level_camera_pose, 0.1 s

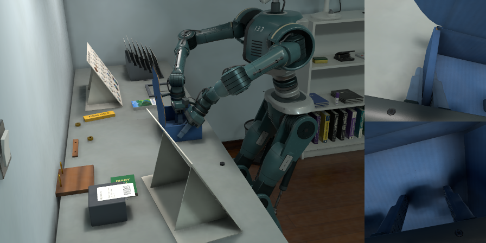R -47 771 1747, 0 100 -1, -20 0 98, 60. L -39 752 1589, -64 76 -14, -19 2 98, 10. Base. Camera 786, -2 40 92, 100 4 0
R488693687500600499480500598060 L490688647436576486481502598010 B500500500

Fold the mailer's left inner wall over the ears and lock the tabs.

R488696687501600498480502598060 L490694646434573484480504598009
